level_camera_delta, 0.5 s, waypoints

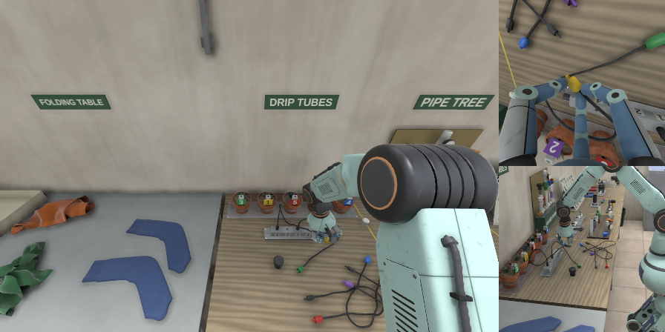R 287 641 431, 28 96 0, -88 25 40, 18, tips 0 -33 147, 10 2 145, -8 3 145. Base. Camera 1550, 0 58 82, 100 0 0

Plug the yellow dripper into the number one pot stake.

R489428505533524513485t500500500i493499497m505499497 B500500500
